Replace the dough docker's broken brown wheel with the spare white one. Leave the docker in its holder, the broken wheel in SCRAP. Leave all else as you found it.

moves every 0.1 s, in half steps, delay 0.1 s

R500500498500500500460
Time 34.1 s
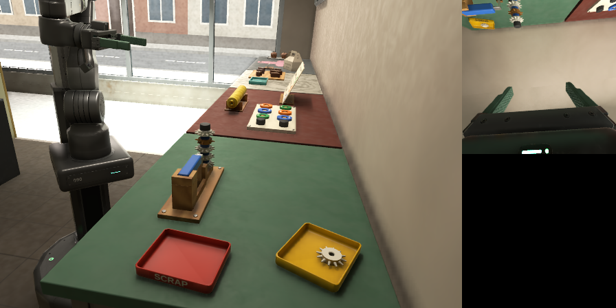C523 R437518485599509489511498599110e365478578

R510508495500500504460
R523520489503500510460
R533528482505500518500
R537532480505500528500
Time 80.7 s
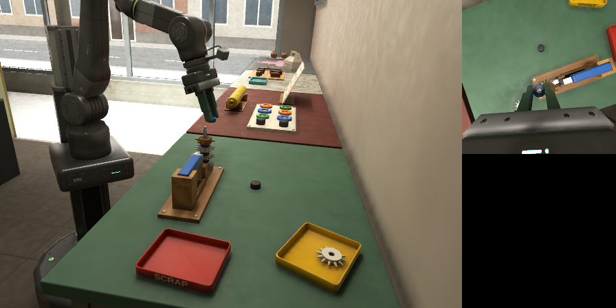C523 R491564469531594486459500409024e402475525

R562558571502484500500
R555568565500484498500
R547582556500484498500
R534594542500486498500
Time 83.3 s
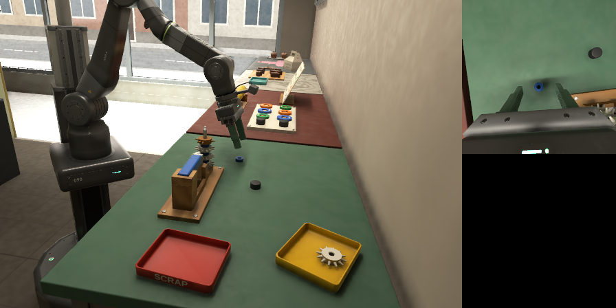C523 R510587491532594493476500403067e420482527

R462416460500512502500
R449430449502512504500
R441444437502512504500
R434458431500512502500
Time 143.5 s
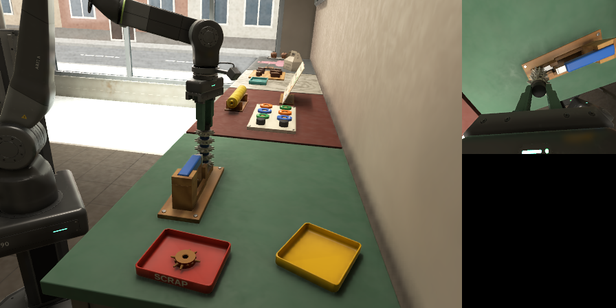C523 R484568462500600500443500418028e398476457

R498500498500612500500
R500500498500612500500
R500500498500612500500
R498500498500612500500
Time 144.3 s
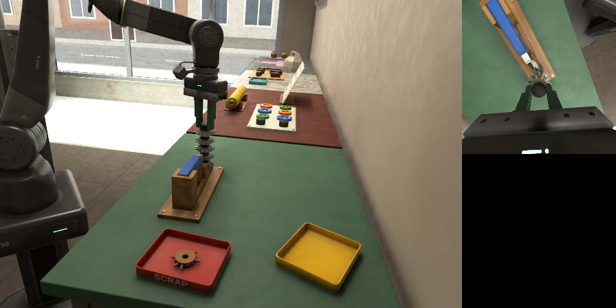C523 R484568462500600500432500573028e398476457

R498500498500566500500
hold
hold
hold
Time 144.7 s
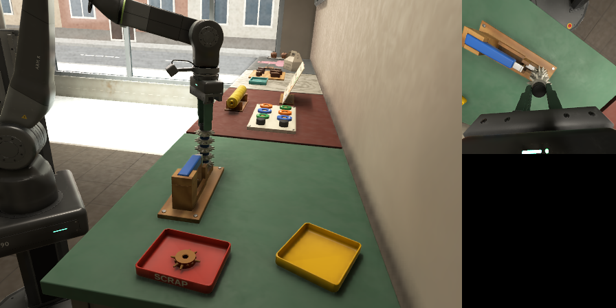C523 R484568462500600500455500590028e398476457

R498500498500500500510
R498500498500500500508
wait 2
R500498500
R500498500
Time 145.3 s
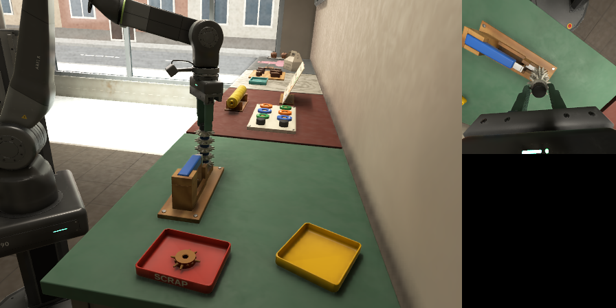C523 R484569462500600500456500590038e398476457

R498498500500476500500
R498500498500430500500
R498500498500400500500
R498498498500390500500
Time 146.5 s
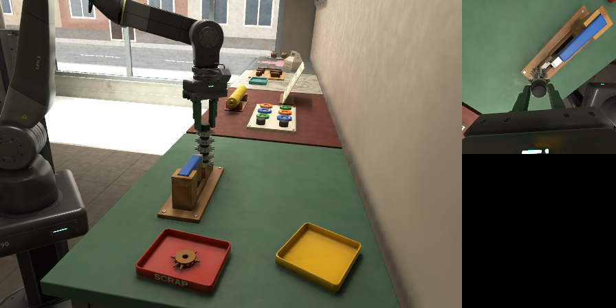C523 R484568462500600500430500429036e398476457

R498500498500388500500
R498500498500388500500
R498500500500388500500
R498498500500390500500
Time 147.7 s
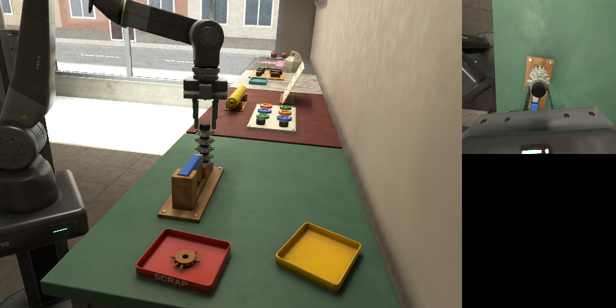C523 R484569462500600500599500517036e398476457

R498498498502388500500
R498498498500388500500
R498500500500388500500
R498500500500388500500
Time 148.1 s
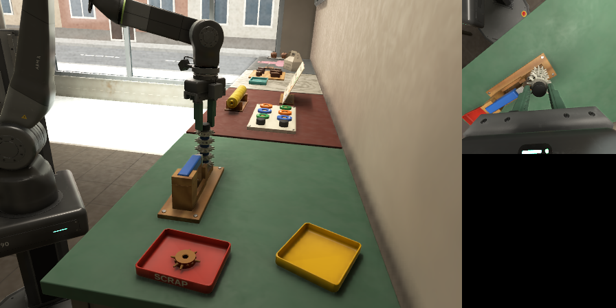C523 R484568462500600500554500584036e398476457

R498500500500414500500
R498498498500458500500
hold
hold
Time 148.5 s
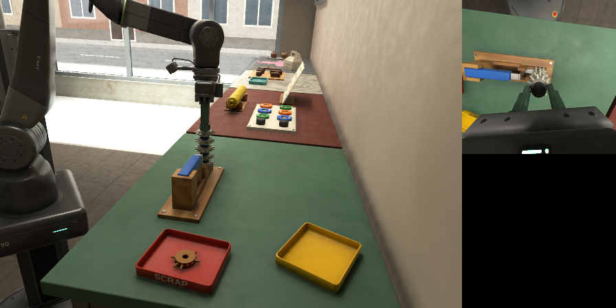C523 R484568462499600500496500600036e398476457

hold
R498500500500500500482
hold
hold
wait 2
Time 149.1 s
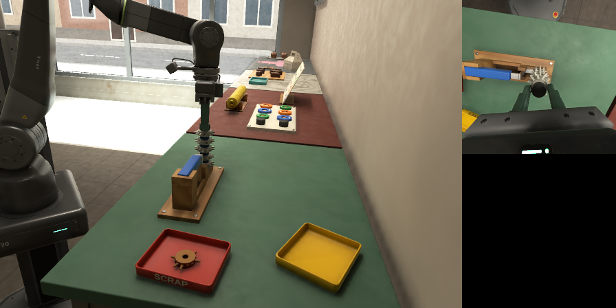C523 R484569462499600500496500600032e398476457

hold
R498498498500526498500
R498498498500570498500
R500498498500600500500
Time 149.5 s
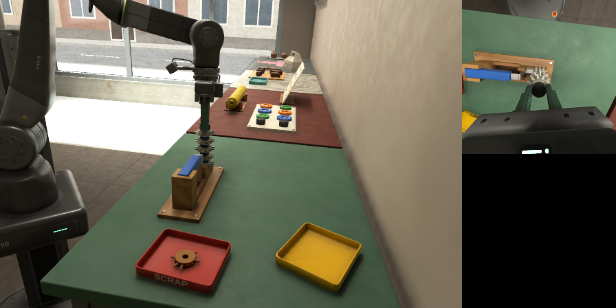C523 R484569462500600500504500600028e398476457

R500498498500610500500
R498498498500612500500
R498498498500612500500
R498498498500612500500
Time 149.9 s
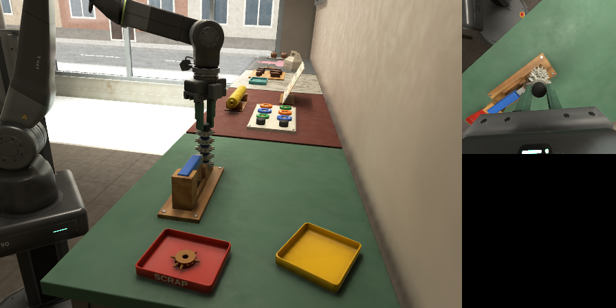C523 R484569462500600500573500568028e398476457

R498498498498610500500
R498498498498610500500
R498498498500612500500
R498498498500612500500
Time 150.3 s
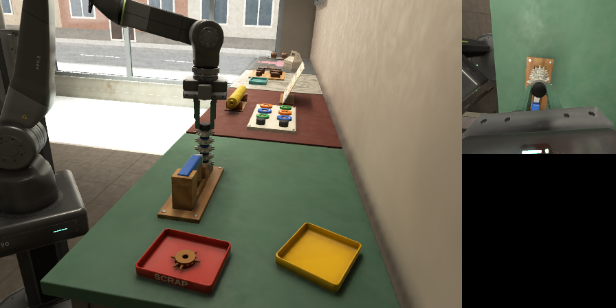C523 R484569462500600500600500491028e398476457

R498498498500612500500
R498498498500612500500
R498498498500612500500
R500498498500586500500
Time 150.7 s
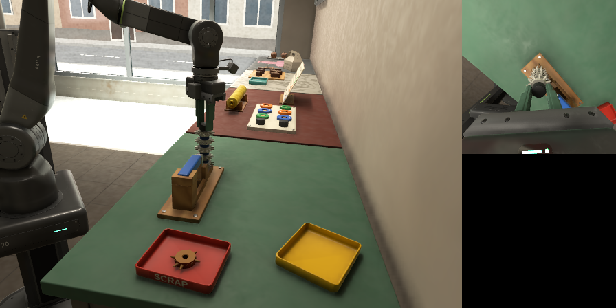C523 R484569462500600500560500420028e398476457

R500498498500542500500
hold
hold
R498498498500544500500
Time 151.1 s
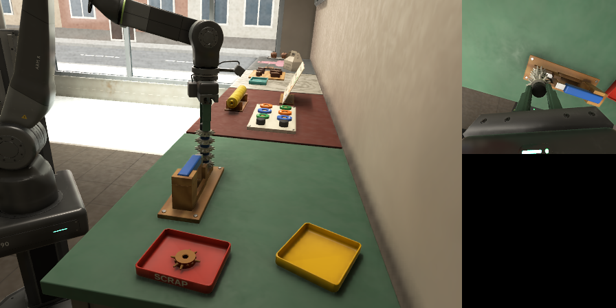C523 R484569462500600500524500403028e398476457

R498498498500588502500
R498498498500602502500
R498498498500604500500
R498498500500606500500
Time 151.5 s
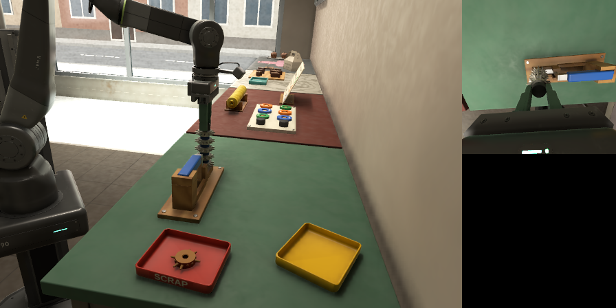C523 R484569462500600500474500404028e398476457

R498498498500606500500
R498498498500608500500
R496498498500608500500
R496498498500608500500
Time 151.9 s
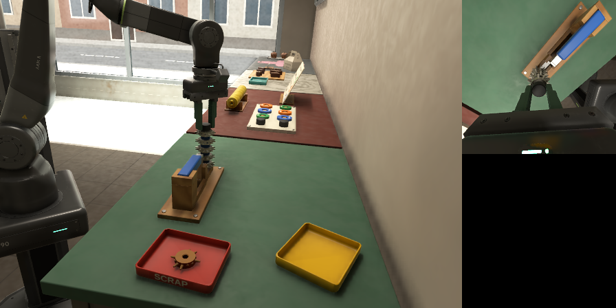C523 R484569463500600500409500459028e398476457

R498498498500608500500
R498498498500610500500
R498498498500608502500
R498498498500608502500
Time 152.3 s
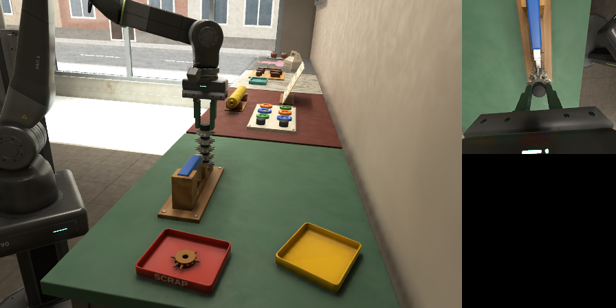C523 R484568462500600500404500526028e398476457

R498498498500602500500
R498500500500564500500
R498500500500526500500
hold
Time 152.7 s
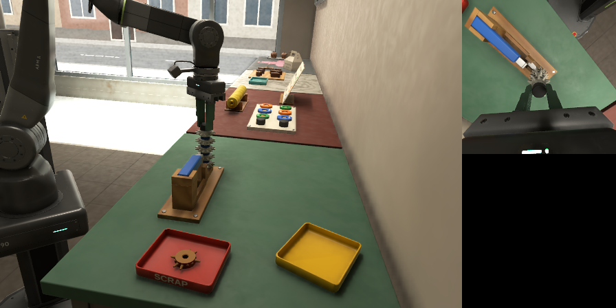C523 R484568462500600500439500579028e398476457

hold
R498500500500502500523
hold
hold
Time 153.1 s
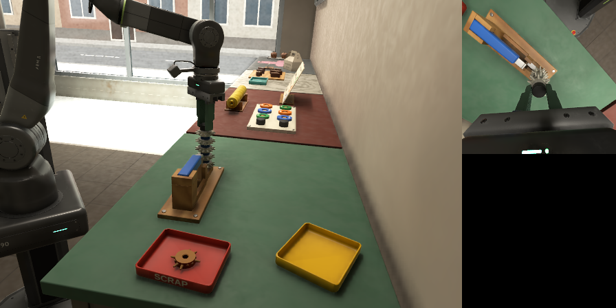C523 R484568462500600500440500580028e398476457

hold
R498494498
R496478498
R494458498502498498500
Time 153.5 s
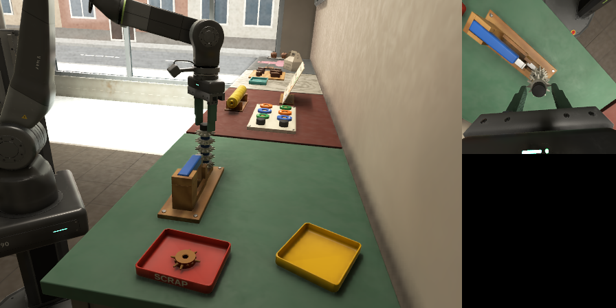C523 R484568462500600500441500581051e398476457

R484444495501488490500
R472434491503478484500
R461432490503472480500
R459436490501472480500
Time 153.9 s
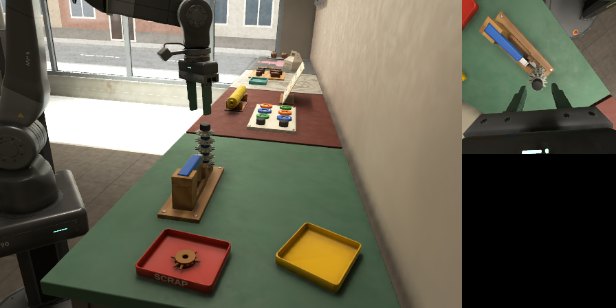C523 R480555461508600502433504574051e389473455

R459440490501472480500
R461444490501474482500
R469458490499482488500
R480472493500492494500
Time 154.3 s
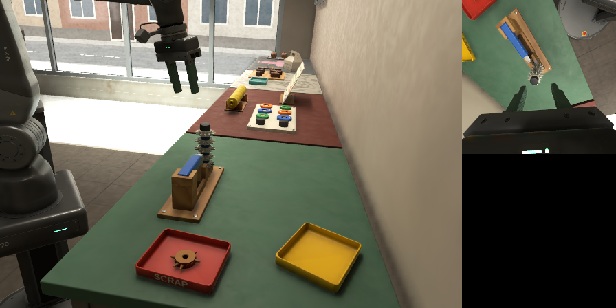C523 R472543459522597506421514559051e370470450

R488484497500496498500
R494490498500498498500
hold
R498498498500500500500
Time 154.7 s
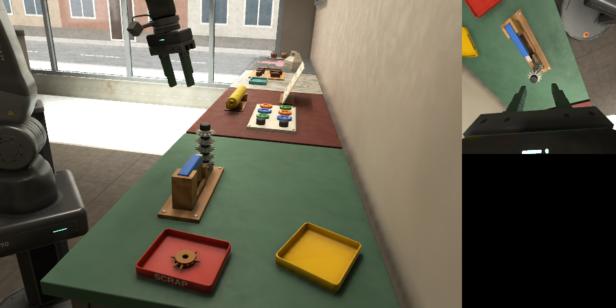C523 R470540459524597506419516557051e365470449

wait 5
R500502498
hold
hold
hold
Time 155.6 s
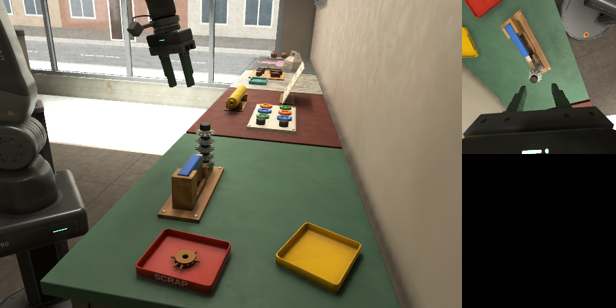C523 R470540459524597506419516557051e365470449

hold
hold
hold
hold
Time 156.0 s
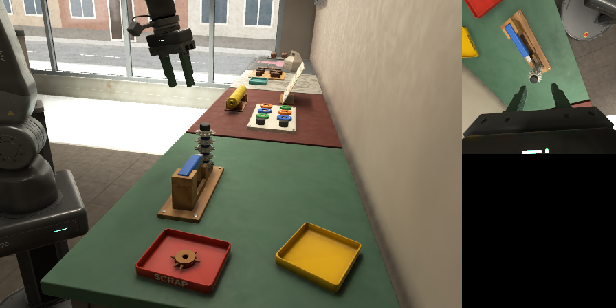C523 R470540459523597506419516557051e365470449

hold
hold
hold
hold
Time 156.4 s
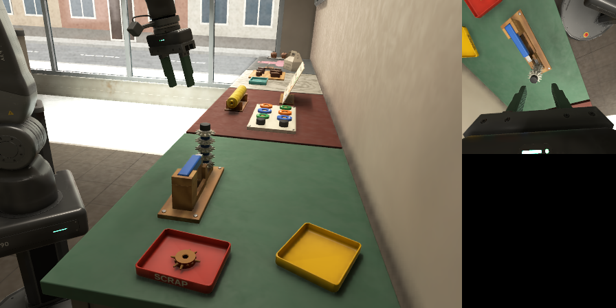C523 R470540459524597506419516557051e365470449

done
